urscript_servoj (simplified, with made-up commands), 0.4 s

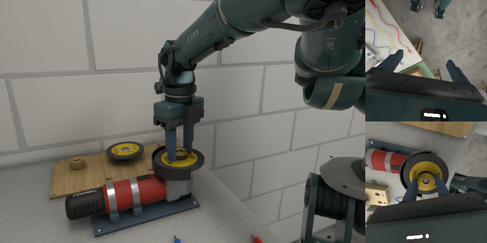R joints 112 8 95 132 78 70 -23, 141 -497 118, 1 0 -100, -91 41 0, 42. L joints 128 20 -89 100 128 -97 82, 338 26 338, 0 0 -100, 1 100 0, 110. Torso joints 405. Base. Camera 598 -338 363, -89 -30 -34, -32 95 0
right: servoj([1.9631, 0.1354, 1.6564, 2.3083, 1.3648, 1.2200, -0.3993])
right: rq_move(159)
left: servoj([2.2326, 0.3519, -1.5466, 1.7474, 2.2297, -1.6969, 1.4335])
left: rq_move(0)
set_torso([0.405])
set_base([0.000, 0.000, 0.0000])

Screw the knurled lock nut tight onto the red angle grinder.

right: servoj([1.8889, 0.1267, 1.6278, 2.3079, 1.3997, 1.2861, 0.5180])
right: rq_move(170)
left: servoj([2.2335, 0.3523, -1.5460, 1.7488, 2.2303, -1.6966, 1.4348])
set_base([0.000, 0.000, -0.0003])
